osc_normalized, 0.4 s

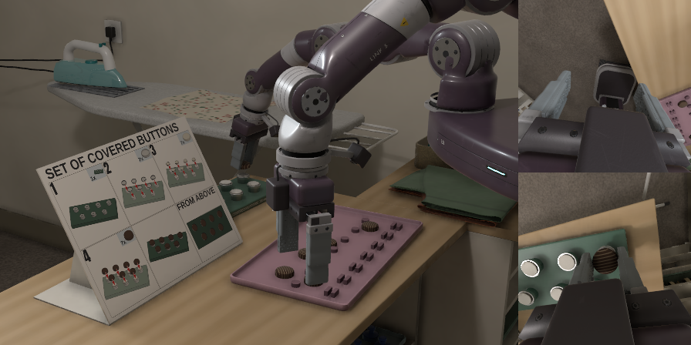R 315 -758 855, 15 -22 -96, -83 -56 0, 37. L 535 191 1040, 0 0 -100, 0 -100 0, 94. Base. Camera 910 1104 1503, -31 -89 -33, -95 33 0

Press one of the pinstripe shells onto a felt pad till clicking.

[-0.002, 0.001, -0.119, 0.000, 0.000, 0.000, 0.41, 0.000, 0.000, 0.000, 0.000, 0.000, 0.000, -1.00, 0.000, 0.000, 0.000]
